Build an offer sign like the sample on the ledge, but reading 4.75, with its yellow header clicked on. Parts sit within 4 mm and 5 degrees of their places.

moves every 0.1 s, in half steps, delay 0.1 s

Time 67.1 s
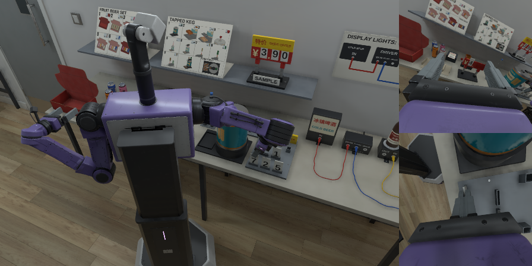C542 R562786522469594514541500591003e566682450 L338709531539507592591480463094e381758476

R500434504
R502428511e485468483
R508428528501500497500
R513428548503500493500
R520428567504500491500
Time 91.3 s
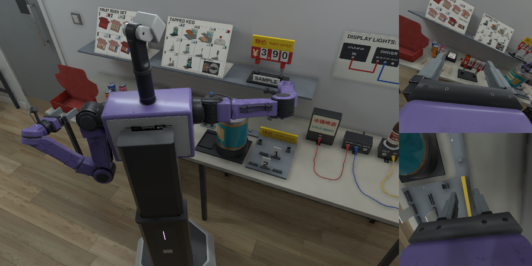C542 R593769578476596517542494591038e579686495 L338709531539507592591480463094e382757475

R554574474495500508500
R531554486
R513530494
R505512497
hold
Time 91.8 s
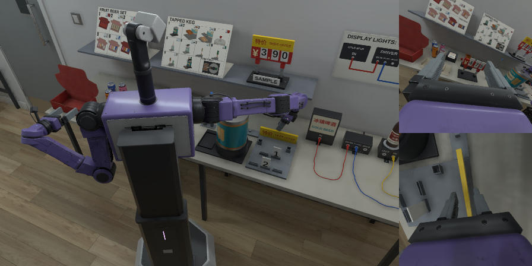C542 R605783572470594514541500591038e578692505 L338709531539507592591480463094e382757475

hold
hold
R500522500
R498544501
R497558499
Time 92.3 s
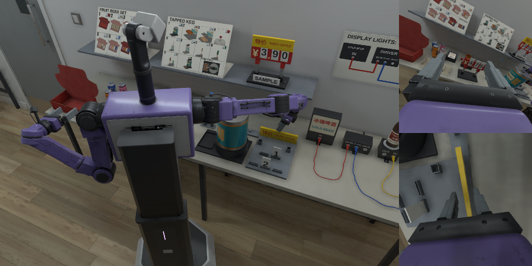C542 R605785572470595514542500591038e578692505 L338709531539507592591480463094e382757475

R500554500
R502534499
R502516499
R500504500
R500500500499502498462
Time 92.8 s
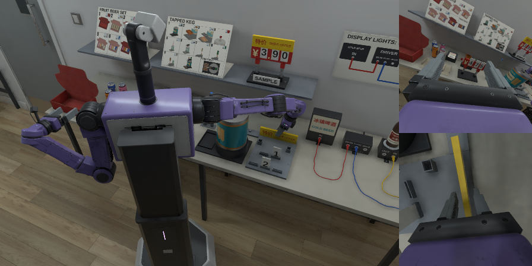C542 R605794572470595514542500591038e576696510 L338709531539507592591480463094e382757475

hold
hold
R500500500500500500500
R500496500
R500476500
R500450500
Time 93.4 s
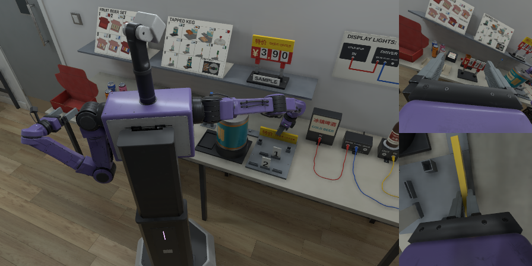C542 R605794572471595513542500591012e576696510 L338709531539507592591480463094e382757475

R496430500
R489422502
R474420507502500496500
R456420513503500493500
R438420517505500490500
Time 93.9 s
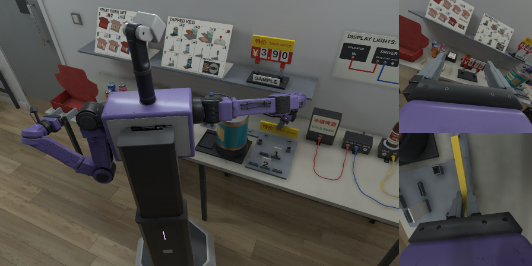C542 R603781573472595514542499591012e578690502 L338709531539507592591480463094e382757475

R426418520507500489500
R417416521509500488500
R410414525510500486500
R402412528509500485500
R397412528509502485500e496482474
